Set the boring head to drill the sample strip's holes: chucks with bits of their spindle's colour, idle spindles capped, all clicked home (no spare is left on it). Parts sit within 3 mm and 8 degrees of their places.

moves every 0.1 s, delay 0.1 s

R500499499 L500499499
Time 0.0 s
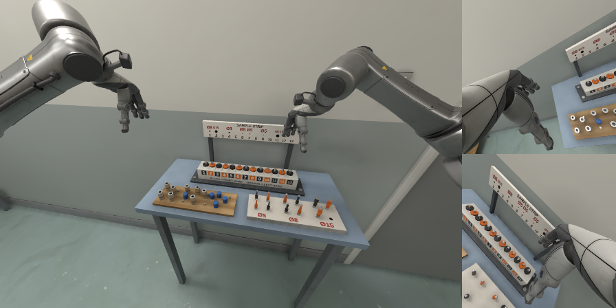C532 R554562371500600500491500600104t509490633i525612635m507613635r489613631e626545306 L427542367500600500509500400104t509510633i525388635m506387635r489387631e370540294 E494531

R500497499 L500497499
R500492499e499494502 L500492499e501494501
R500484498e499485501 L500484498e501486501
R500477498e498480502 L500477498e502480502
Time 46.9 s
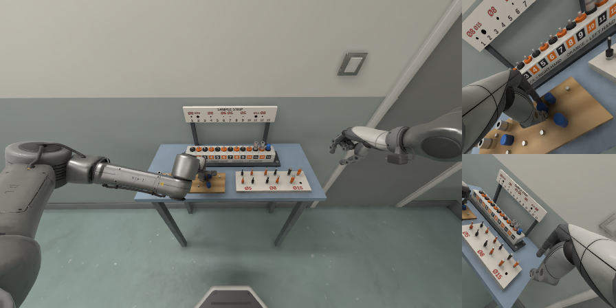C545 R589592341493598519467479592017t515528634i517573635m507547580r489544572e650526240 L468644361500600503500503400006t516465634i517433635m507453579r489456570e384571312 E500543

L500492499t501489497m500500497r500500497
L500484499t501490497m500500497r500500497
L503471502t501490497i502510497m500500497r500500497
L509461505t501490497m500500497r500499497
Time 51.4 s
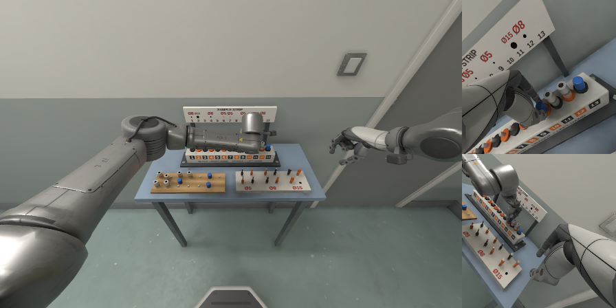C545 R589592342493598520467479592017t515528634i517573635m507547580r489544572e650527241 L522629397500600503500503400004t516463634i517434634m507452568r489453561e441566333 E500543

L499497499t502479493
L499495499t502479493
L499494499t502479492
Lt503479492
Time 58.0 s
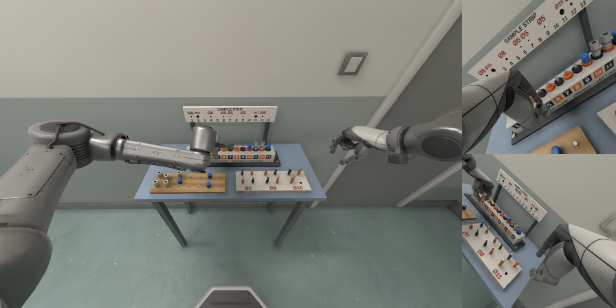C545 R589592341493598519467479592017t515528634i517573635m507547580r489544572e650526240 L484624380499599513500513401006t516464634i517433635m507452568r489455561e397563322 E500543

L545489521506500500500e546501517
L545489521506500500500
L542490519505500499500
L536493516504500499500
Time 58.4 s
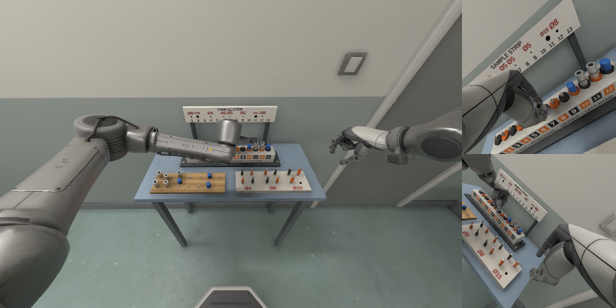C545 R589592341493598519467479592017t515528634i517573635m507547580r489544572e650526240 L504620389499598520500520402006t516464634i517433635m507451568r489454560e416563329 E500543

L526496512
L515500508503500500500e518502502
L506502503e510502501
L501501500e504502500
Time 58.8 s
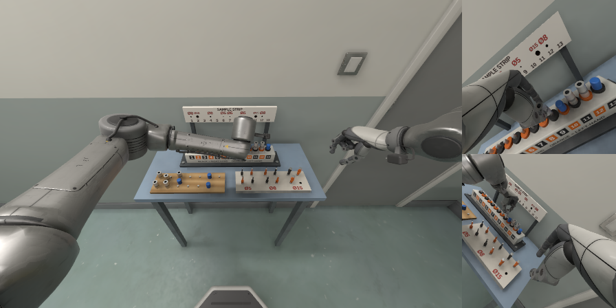C545 R589592341493598519467479592017t515528634i517573635m507547580r489544572e650526240 L514619394499597523500523403006t516464634i517433635m507451568r489454560e428564332 E500543

L499500499501501499500e501502500
L499499499
hold
L499499499501500500500
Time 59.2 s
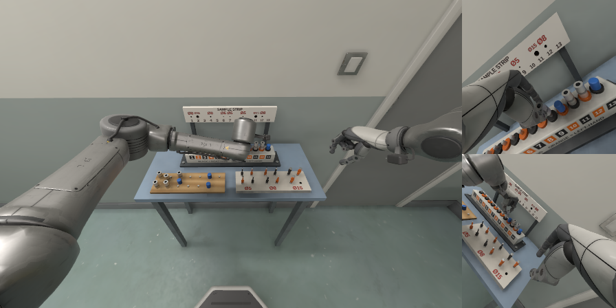C545 R589592341493598519467479592017t515528634i517573635m507547580r489544572e650526240 L514619394500597524500524403006t516464634i517433635m507451568r489454560e429565332 E500543

L499502498502500500500
L500503497
L499503498
L499502500
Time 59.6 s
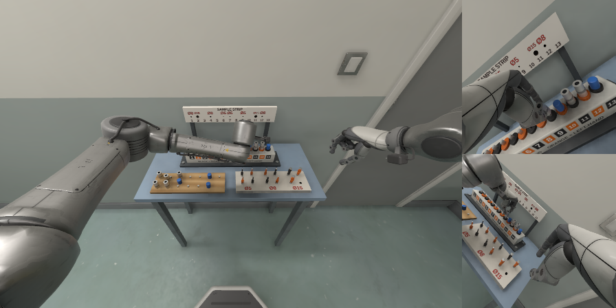C545 R589592341493598519467479592017t515528634i517573635m507547580r489544572e650526240 L515621394500597525500525403006t516464634i517433635m507451568r489454560e429566331 E500543

L499501501
L499500503496499500500
L499500504489499500500
L499499504488500500500
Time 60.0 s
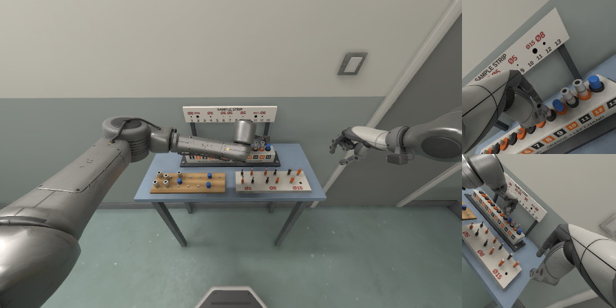C545 R589592341493598519467479592017t515528634i517573635m507547580r489544572e650526240 L515622395499598521500521402006t516464634i517433635m507451568r489454560e430566331 E500543

L499499501493501500500
L499499499
hold
hold
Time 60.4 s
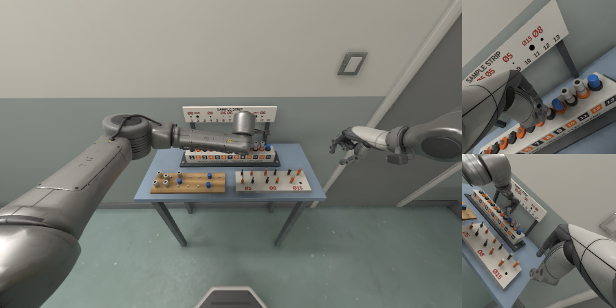C545 R589592341493598519467479592017t515528634i517573635m507547580r489544572e650526240 L515622396499599512500512401006t516464634i517433635m507451568r489454560e431564332 E500543

L499498499
L499499499499500500500t502488497i501513496m500501500
L499503501496499500500t503481493i503520492m500501501
L499507502494500500500t503479493i503521492
L499509501495500500500t504478493i504522492e506501500
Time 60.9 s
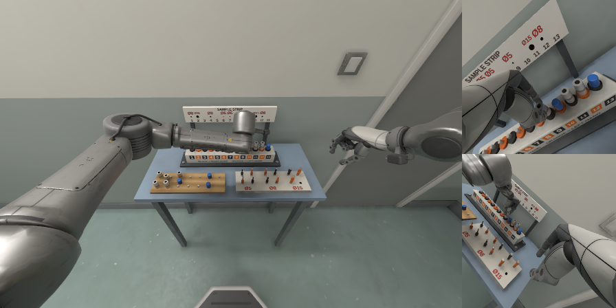C545 R589592341493598519467479592017t515528634i517573635m507547580r489544572e650526240 L515623396499600510500510400005t516464634i517434635m507452568r489454560e432564332 E500543

L499508499m500500499e504502500
L499509499e504503500
L499510499e502505499
hold
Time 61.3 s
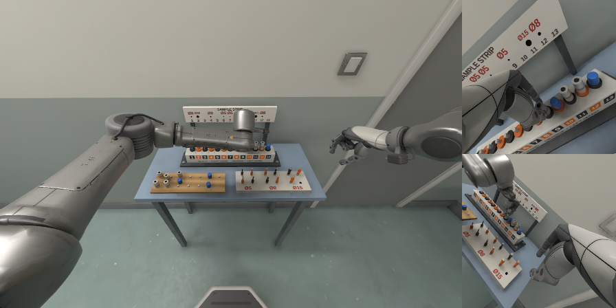C545 R589591341493598520467479592017t515528634i517573635m507547580r489544572e650526241 L515624397499600506500506400004t516463634i517434635m507452568r489454560e433564333 E500543

hold
L500504499t502479492
L500500499t502479492
L500498499t502479492
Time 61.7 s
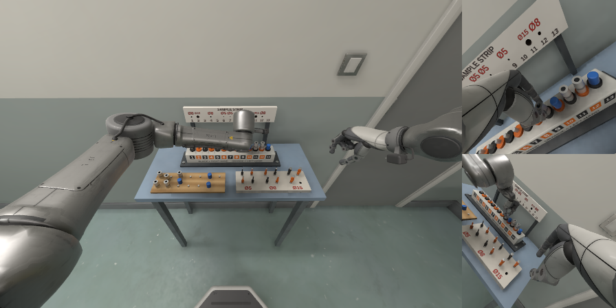C545 R589592342493598520467479592017t515528634i517573635m507547580r489544572e650527241 L515625397499600506500506400004t516464634i517434635m507452567r489454560e433564333 E500543

L500496499t502478492
L500495499t502478492
Lt502478492
Lt502478492
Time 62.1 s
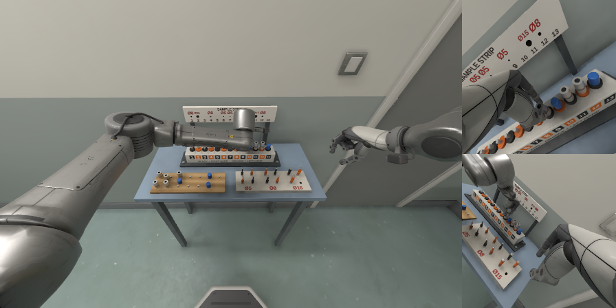C545 R589592341493598519467479592017t515528634i517573635m507547580r489544572e650526240 L514624396499600505500505400005t516464634i518434635m507452567r489454560e433563332 E500543

Lt502478492
Lt502483494i502516494
L500497499t501494498i501506498
Lt500501500i500499500
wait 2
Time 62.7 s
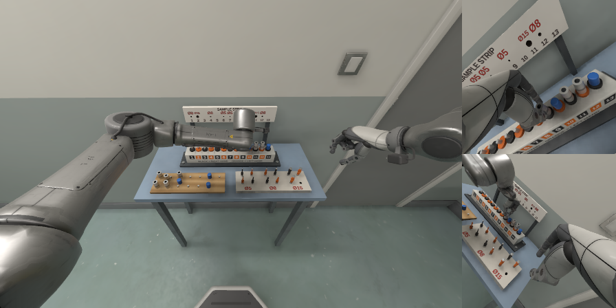C545 R589592341493598519467479592017t515528634i517573635m507547580r489544572e650526240 L515624396499600505500505400007t516466634i517433635m507452567r489454560e433563332 E500543

Lt500500499i500499500
Lt500502500i500497500
Lt499507500i500493500m500501503r500501503
Li499494500m500501506r500502506
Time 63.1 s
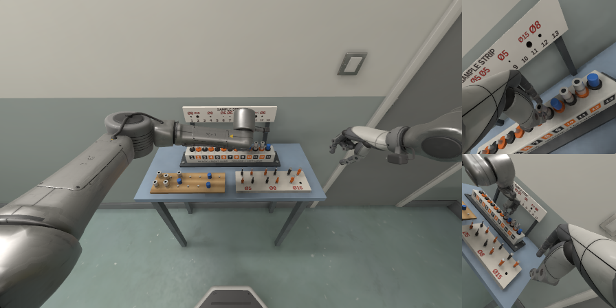C545 R589592341493598519467479592017t515528634i517573635m507547580r489544572e650526240 L515623396499600505500505400010t516468634i517431636m507452567r489454560e433563332 E500543

Lt499504500i499497500m500501506r500503507
L498498498m500500507r500502507
L498491498m499500507
L497483497r500500503
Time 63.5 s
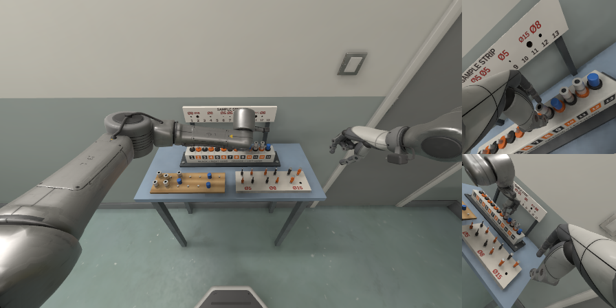C545 R589592341493598519467479592017t515528634i517573635m507547580r489544572e650526240 L514623396499600505500505400017t515473634i516426636m507453576r489457569e432563332 E500543

L489477488
L479477477
L471490468499500499500m500500501r500500501e465493495
L466506462
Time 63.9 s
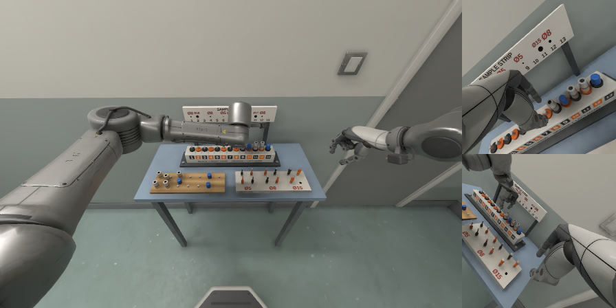C545 R589592341493598519467479592017t515528634i517573635m507547580r489544572e650526240 L509614390499600506500506400017t515473634i517426636m506453579r489457571e426559332 E500543

L464516460
L465519461
L465520461e465511486
L465520460i500501500e467510485
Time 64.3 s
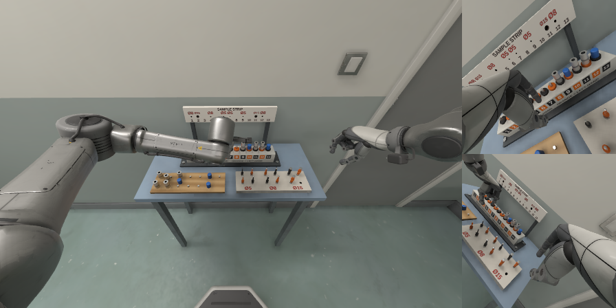C545 R589592341493598519467479592017t515528634i517573635m507547580r489544572e650526240 L495621374500600505500505400017t515473634i517426636m506454580r489457572e409562327 E500543

L465520460498500500500t500499500e467511483
L466520461e467512481
L469517466e472510482
L474515471
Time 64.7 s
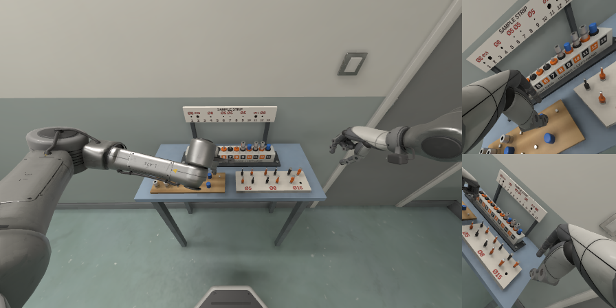C545 R589592341493598519467479592017t515528634i517573635m507547580r489544572e650526240 L481629359501600505500505400016t515472634i517426636m506454580r489457572e394567320 E500543

L482511479
L489506486
L494503493
hold
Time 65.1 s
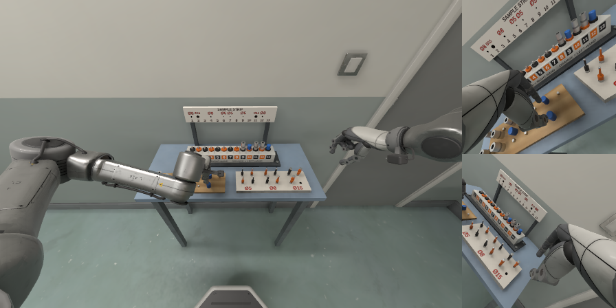C545 R589592341493598519467479592017t515528634i517573635m507547580r489544572e650527240 L474633351500600504500504400016t515472634i517426636m506454580r489457572e386570315 E500543

hold
hold
L500506499
L500514499499500500500
L499521499
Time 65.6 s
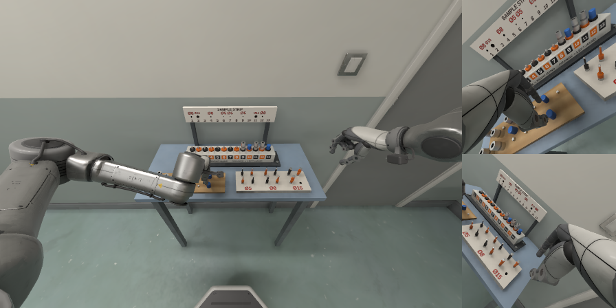C545 R589592341493598519467479592017t515528634i517573635m507547580r489544572e650527240 L474634351500600504500504400016t515472634i517426636m506454580r489457572e386570314 E500543

L499522499500500500500t500499500i499502500e503514498
L499518499t501496500i500506500e503510499
L499511499e502505500
L499505499t501496500i501507499
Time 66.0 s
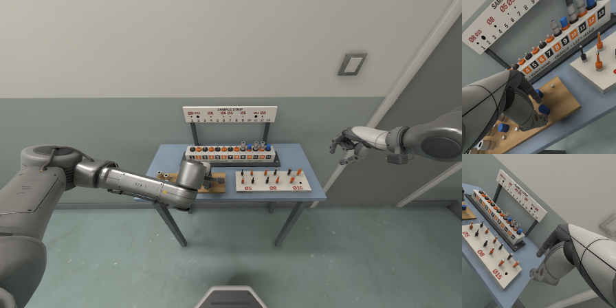C545 R589592341493598519467479592017t515528634i517573635m507547580r489544572e650527240 L474643351500600503500503400014t515471634i516428636m506454580r489457572e387576314 E500543

Lt500497501i500506500
Lt500497500i500505500
Lt500499499i500501499
Lt500495498i501505498m500500499r500500498
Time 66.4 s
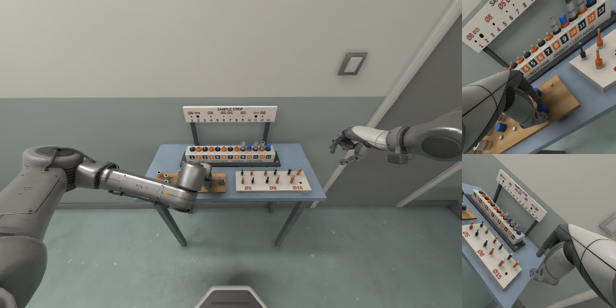C545 R589592341493598519467479592017t515528634i517573635m507547580r489544572e650526240 L474644351500600503500503400008t516467635i517434636m506453580r489457572e387576314 E500543

Lt501491497i502509496m500500496r500500497
Lt501489497i502510497r500500497
L499498499t500489497i501510497m500500497r500500497
L499491499t501490497m500500497r500500497
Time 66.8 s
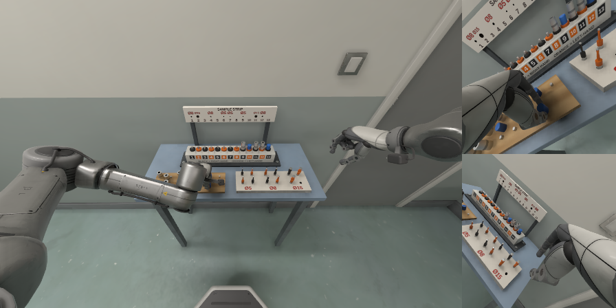C545 R589592341493598519467479592017t515528634i517573635m507547580r489544572e650526240 L474644351500600503500503400006t516467634i518435635m507453577r489457569e387576314 E500543

L501482501t500490498m500500497r500500497
L510475513502500500500t500490498m500500497r500500497
L519472526504500500500t501490497m500500497r500499497
L527476536505500500500t501489497m500500497r500499497e528487520
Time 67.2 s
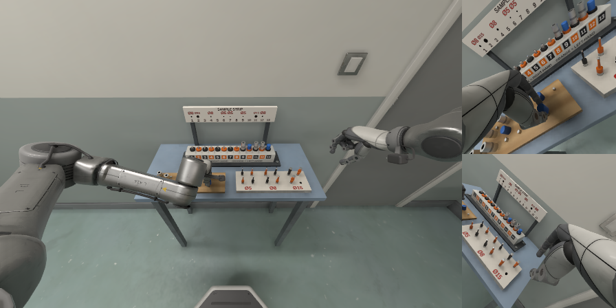C545 R589592341493598519467479592017t515528634i517573635m507547580r489544572e650526240 L476638354500600504500504400006t516467634i517436635m507453574r489457565e389573315 E500543

L530480541506500500500t501490497m500500497r500499497e532490520
L531483542507500500500t500490497m500500497r500499498e535493519
L531483542507500500500t500490497m500499497
L531482542507500500500t500490497r500498499
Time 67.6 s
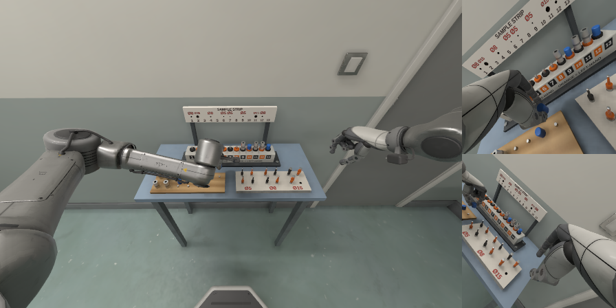C545 R589592341493598519467479592017t515528634i517573635m507547580r489544572e650526240 L488629370499599511500511401006t516466634i517435635m507453570r489455561e401568323 E500543

L531483541507500499500t500490497
L528486538506500499500t500490497e534496511
L523490532505500499500t500490497e531497509
L516495522505500500500t500490497e522501505
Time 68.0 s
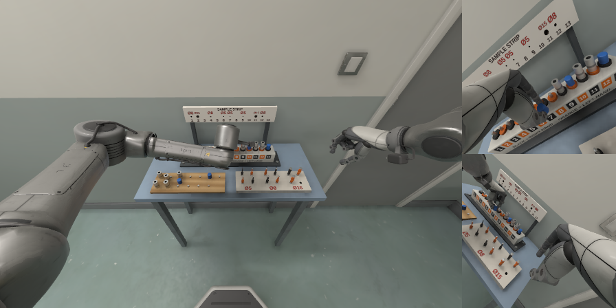C545 R589592341493598519467479592017t515528634i517573635m507547580r489544572e650526240 L501623388499598519500519402007t516466634i517435635m507452568r489453560e416566329 E500543

L509500512t500490497e513504502
L503501504503501499500t500490497e506503501
Lt500490497
Lt500490497
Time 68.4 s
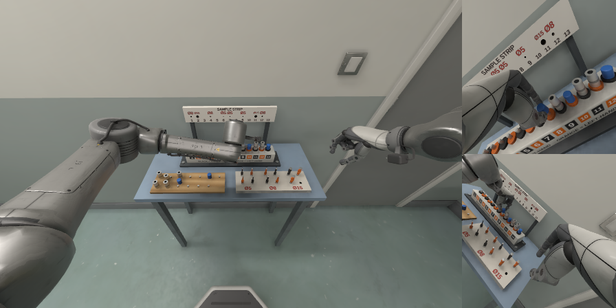C545 R589592341493598519467479592017t515528634i517573635m507547580r489544572e650526240 L506622395499597523500523403007t516466634i517435635m507452568r489453560e422566330 E500543

Lt500490497
Lt500490497
L498501500t500490497
L498502500501500499500t500490498
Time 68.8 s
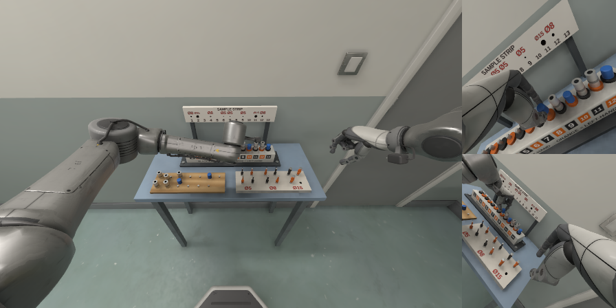C545 R589592341493598519467479592017t515528634i517573635m507547580r489544572e650526240 L506622395500597524500524403007t516466634i517435635m507452568r489453560e422566330 E500543

L498502500t500490498
L499502500t500490497
L499501500t500490497
L499501501499500500500t500490497
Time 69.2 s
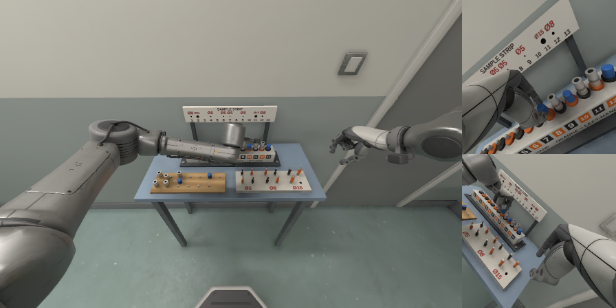C545 R589591341493598519467479592017t515528634i517573635m507547580r489544572e650526240 L506624396501597525500525403007t516466634i517435635m507452568r489453560e421568330 E500543

L498501503492500500500t500490497
L499501504486500500500t500490497
L500499502489500500500t500490497
R499499499 Lt500490497
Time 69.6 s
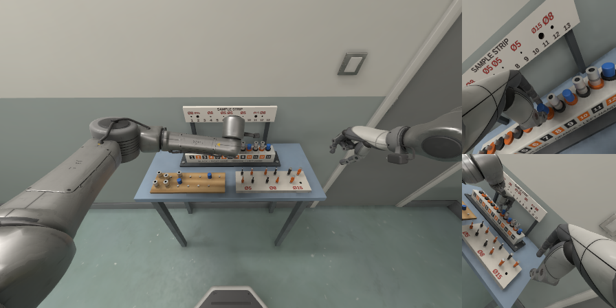C545 R589591341493598519467479592017t515528634i517573635m507547580r489544572e650526240 L506625397501599512500512401007t516467634i517436635m507452568r489453560e423566331 E500543

Lt500489497
Lt500490497
Lt500490497
Lt500490497
L499502500498500500500t500484495i503515494
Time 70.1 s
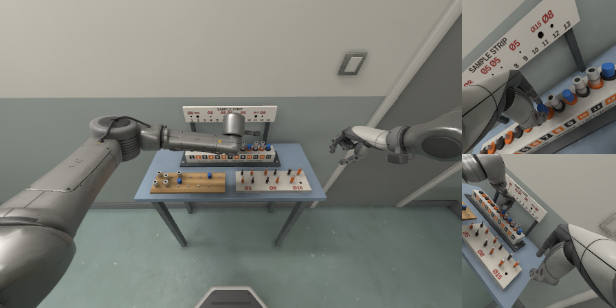C545 R589591341493598519467479592017t515528634i517573635m507547580r489544572e650526240 L506624396500599511500511401007t516467634i517436635m507452568r489453560e423565331 E500543

L499506501494500500500t501479493i504520492
L499508501494500499500t501479493
L499508500t501478493
L499508499t501478493
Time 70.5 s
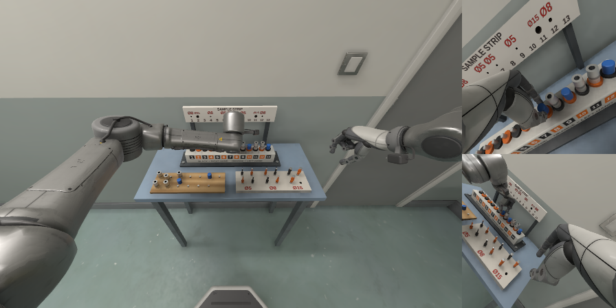C545 R589592341493598519467479592017t515528634i517573635m507547580r489544572e650526240 L506627397500600504500504400006t516466633i519436635m507452568r489453560e424565331 E500543

L500509498t501479493
L500509499t501479493
Lt501479493
L500506499t501479493
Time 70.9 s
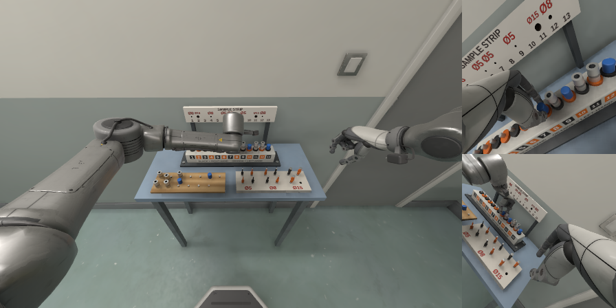C545 R589591342493598520467479592017t515528634i517573635m507547580r489544572e650527241 L506628398501600504500504400005t516465633i519436635m507452568r489453560e425567331 E500543

L500501499t502479493i502520492e503498501
L500498499t502479493e502496501
L500496499t502479493e502496501
L500495498500500500500t502479493
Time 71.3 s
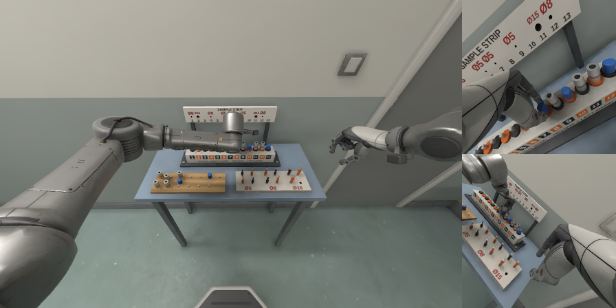C545 R589592342493598519467479592017t515528634i517573635m507547580r489544572e650527241 L506628397501600504500504400005t516466634i519437635m507452568r489453560e425565331 E500543

L500495498t502479493
Lt502479493
Lt502479493
Lt502479493
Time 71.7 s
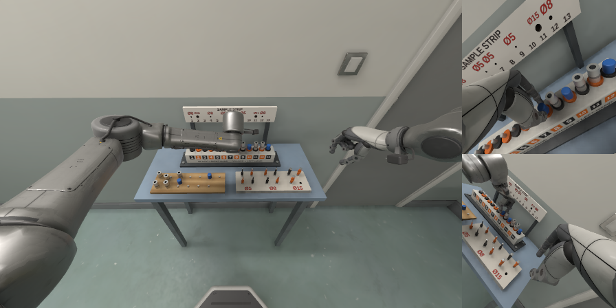C545 R589592341493598519467479592017t515528634i517573635m507547580r489544572e650526240 L506627397501600503500503400006t516466634i519436635m507452568r489453560e424565331 E500543

Lt501489497i500511496
Lt500501500i500501500
Li500499500
hold
Lt500500499i500500499
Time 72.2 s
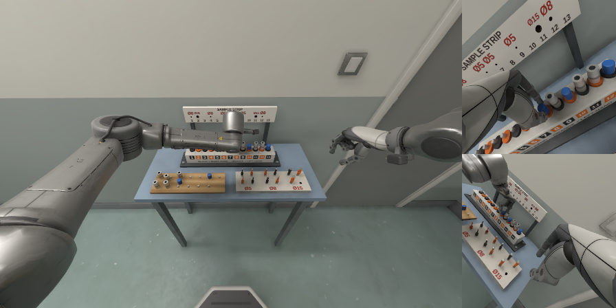C545 R589592341493598519467479592017t515528634i517573635m507547580r489544572e650526240 L506627397501600504500504400008t516467634i519434636m507452568r489453560e424565331 E500543

Lt500501500i500499500
Lt499505500i500495500m500500501
Li499493500m500501506r500502505
Li498495500r500503507
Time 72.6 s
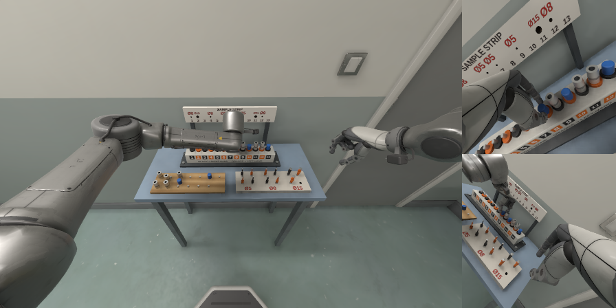C545 R589592341493598519467479592017t515528634i517573635m507547580r489544572e650527240 L506627397501600504500504400011t515469634i519432635m507452568r489453560e424565331 E500543

L499499499m500500507r500503507
L498496498m500500506r500501506
L495490497i499500500m500500505
L484488492
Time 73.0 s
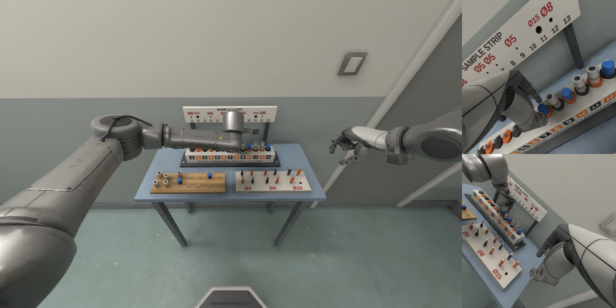C545 R589592341493598519467479592017t515528634i517573635m507547580r489544572e650527240 L506626396501600504500504400016t515472634i517427635m507453577r489457569e424564331 E500543

L469493484500502500500i499500500m500500502r500500501
L457499478500503500500
L452503475500503500500e453498485
L451506474499502500500e453497482
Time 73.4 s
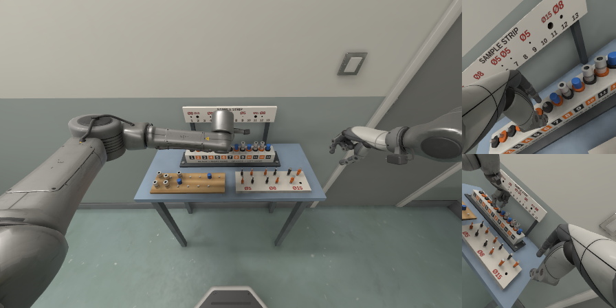C545 R589592341493598519467479592017t515528634i517573635m507547580r489544572e650527240 L495623391501600504498504400016t515472634i516426635m507453580r489457571e411563328 E500543

L452507474499502500500e454498479
L452506475499503501500
L451505475499503501500
L451506475499503500500
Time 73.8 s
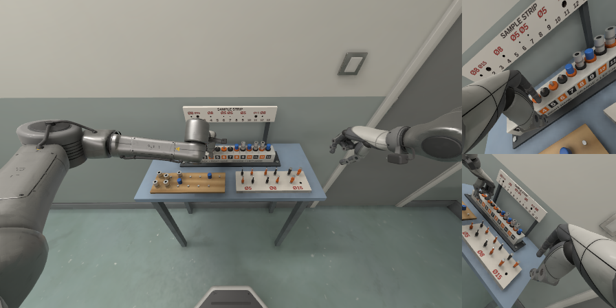C545 R589592341493598520467479592017t515528634i517573635m507547580r489544572e650526240 L476625381501600505494505400016t515472634i516426635m507453580r489457571e391562319 E500543

L451506474499503500500e459495468
L451506474499503500500e461491466
L452506475499502500500e463491464
L452506475499502500500e465492461
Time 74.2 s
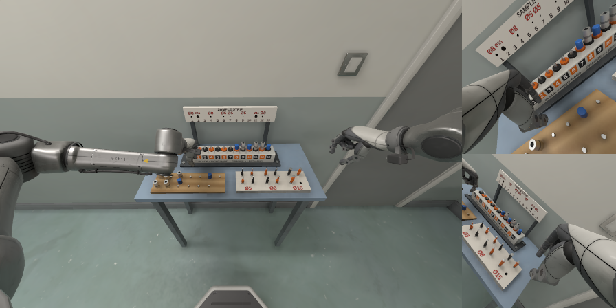C545 R589592341493598519467479592017t515528634i517573635m507547580r489544572e650527240 L456628371501600504490504401016t515472634i516426635m507453580r489457571e373560305 E500543

L452506475499503500500e467489459
L452506475500503500500t500501501i500499500e470486458
L452506475500502500500
L456504477499502500500
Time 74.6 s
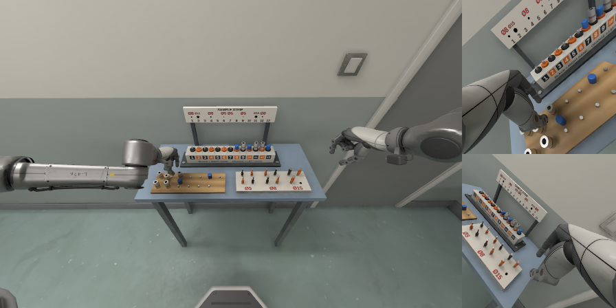C545 R589592341493598519467479592017t515528634i517573635m507547580r489544572e650527240 L436631361501600504486504401017t515473634i516426635m507453580r489457571e359555288 E500543

L462504480499502500500
L471503484500502500500
L481502489
L490501494
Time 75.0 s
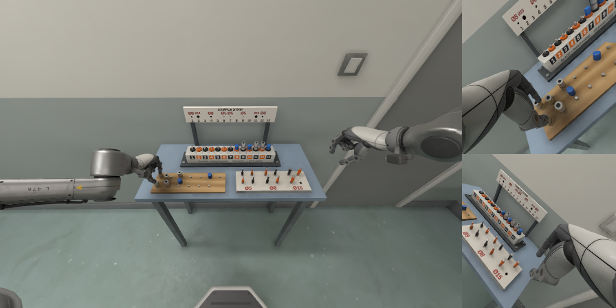C545 R589592342493598519467479592017t515528634i517573635m507547580r489544572e651527241 L420633353501600504483504401018t515473635i516425635m507453580r489457571e351550273 E500543

L496500498
hold
hold
hold
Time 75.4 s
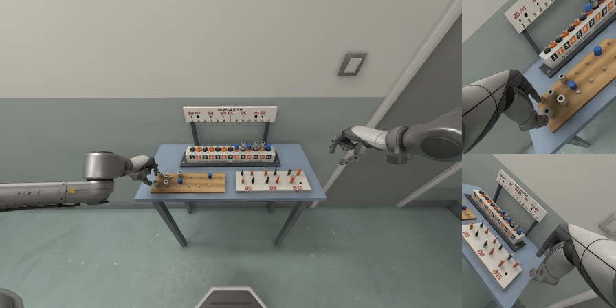C545 R589592342493598519467479592017t515528634i517573635m507547580r489544572e651527241 L417633352501600504483504402018t515473635i516425635m507453580r489457571e350549270 E500543

hold
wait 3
L501505498
L501510498
L501515498
